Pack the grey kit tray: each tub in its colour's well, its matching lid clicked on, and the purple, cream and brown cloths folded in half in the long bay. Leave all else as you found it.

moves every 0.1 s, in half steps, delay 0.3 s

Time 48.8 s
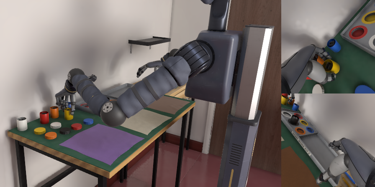C518 R514607646471596502405471507096t515488623i521606624m504606625r487607622l472604602e627549658 L417626553500600500569500428043t515482625i524425626m506424626r490459566l479461560e478594471

Lt500495499i500504499m500502499
Lt501486497i499506498m500504498r500500498l500499498
Lt502478495i499509497m500507497r500500497l501500497
Lt502478495i499510497m500509497r500500497l501500497
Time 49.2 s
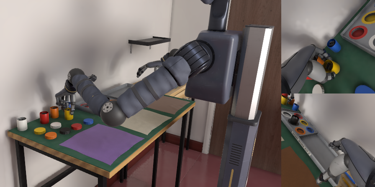C518 R514607646471596502405471507096t515488623i521606624m504606625r487607622l472604602e627549658 L417626553500600500569500428035t515481625i524432626m506431626r490459566l479461560e478594472

Li499512497r500500497l501499497
Lr500500497l501500498
Lr500500497l500500498
Lr500500497l500500498
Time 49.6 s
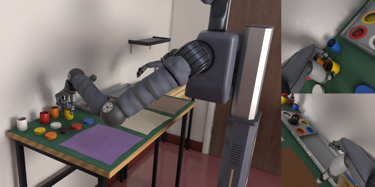C518 R514607646471596502405471507096t515488623i521606624m504606625r487607622l472604602e627549658 L417626553500600500569500428032t515478624i524432625m506431625r490459563l479461557e478594472

L500498500
L500492500r500499498l500499498
L500484500
L500474500
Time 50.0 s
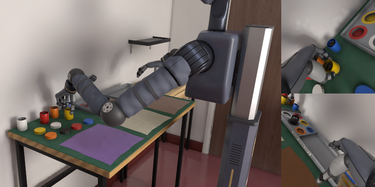C518 R514607646471596502405471507096t515488623i521606624m504606625r487607622l472604602e627549658 L417626553500600500569500428032t515478624i525432626m506431625r490459559l479460554e478594472

L500464500r499499499l500499499
L500456500
L502450504
L509452522
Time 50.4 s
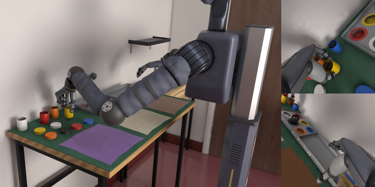C518 R514607646471596502405471508096t515488623i521606624m504606625r487607622l472604602e627549658 L417622553500600500569500428032t515478624i525432626m506431625r490459557l479459552e477592472

L520462542
L527478558
L527492565498502501500
L530500566e496498547
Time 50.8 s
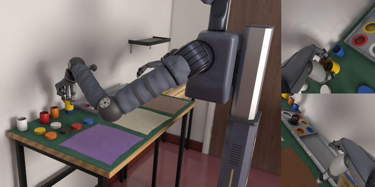C518 R514607646471596502405471507096t515488623i521606624m504606625r487607622l472604602e627549658 L418613555500600500570500428032t515478624i525432626m506431625r490458557l478459551e475590474

L530500566e498496546
L530500566
L529500568t503479495i497512497r500499499
L528500566
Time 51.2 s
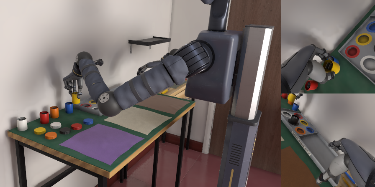C518 R514607646471596502405471508096t515488623i521606624m504606625r487607622l472604602e627549658 L423610569500600499569500427032t515478624i525432626m506431625r490458557l478459551e474589484

L530500566502502499500
L530498566
L530500566
L530500566
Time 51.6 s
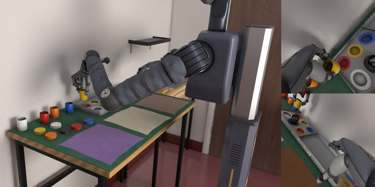C518 R514607646471596502405471508096t515488623i521606624m504606625r487607622l472604602e627549658 L430611583500600499569499427032t516478624i524432626m506431625r490457556l478459551e474588495

L529502564501500502500
L522518547
L512532530
L505540513
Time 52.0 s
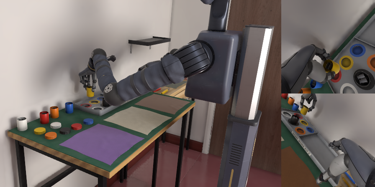C518 R514607646471596502405471508096t515488623i521606624m504606625r487607622l472604602e627549658 L436611598501600500568500427032t516478624i524432626m506431625r490457556l478459551e477587507

L502536504
L502528499
L499520498
L499510498
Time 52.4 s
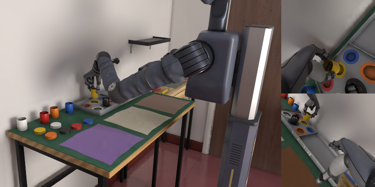C518 R514607646471596502405471508096t515488623i521606624m504606625r487607622l472604602e627549658 L439616605500600500568500427032t516478624i524432626m506431625r490457556l478459551e480588513

hold
hold
hold
L500504500
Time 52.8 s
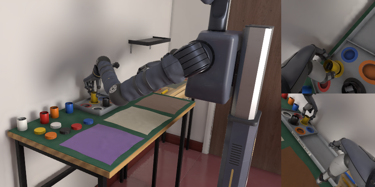C518 R514607646471596502405471507096t515488623i521606624m504606625r487607622l472604602e627549658 L439621605500600500568500427032t516478624i524432626m506431625r490457556l478459551e481590513

L500506500
L500510500
L500512500
L500512500
L500512500
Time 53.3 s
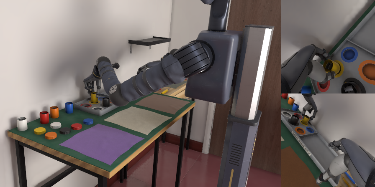C518 R514607646471596502405471508096t515488623i521606624m504606625r487607622l472604602e627549658 L439622605500600500568500427032t516478624i524432626m506431625r490457556l478459551e481590513

L500510500
L500506500t501479495i499512497
L500502500
hold
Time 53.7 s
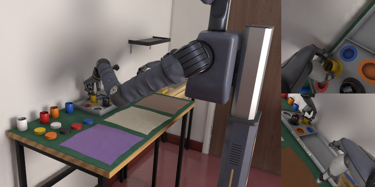C518 R514607646471596502405471508096t515488623i521606624m504606625r487607622l472604602e627549658 L439625605500600500568500427032t516478624i524432626m506431625r490457556l478459551e482591512

hold
Lt501489498i499506498m500505498
Lt501500500i499500500m500501500
Lt500501500i500498500m500498500
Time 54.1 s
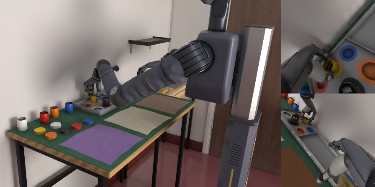C518 R514607646471596502405471508096t515488623i521606624m504606625r487607622l472604602e627549658 L439625605500600500568500427032t515478624i524432626m506431625r490457556l478459551e482591512

Lt500502500i500497500m500497500
L500502500t500503500i500496500m500496500
Lt500507500i500491500m500492500r500501502l500501502
Li500491500m500492500r500503503l500501504
Lr500502506l500501503
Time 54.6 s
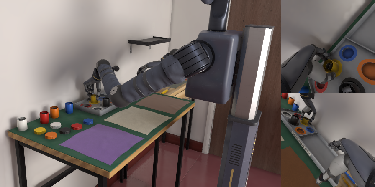C518 R514607646471596502405471508096t515488623i521606624m504606625r487607622l472604602e627549658 L439625605500600500568500427037t515481624i524429626m506428625r490457556l478459551e482591512

Lt500501500r500501504l501501505
hold
Lr500500502l501501504
Lr500500502l500500502
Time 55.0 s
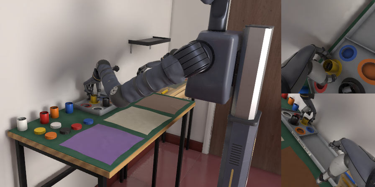C518 R514607646471596502405471508096t515488623i521606624m504606625r487607622l472604602e627549658 L439626605500600500568500427052t515487624i524420626m506420625r490460561l478460555e482591513

Lr500500502
Lr500500502
Lr500500502
L500496500
L500488500
L500480500
